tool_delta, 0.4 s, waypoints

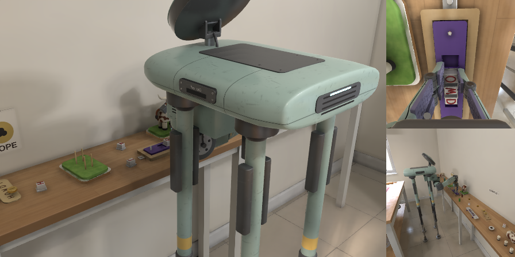R -59 651 1447, -1 100 0, 64 1 -77, 24. Base. Camera 1554, 0 40 92, 100 0 0

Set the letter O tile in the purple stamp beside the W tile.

R500500499500500500515 B500500500
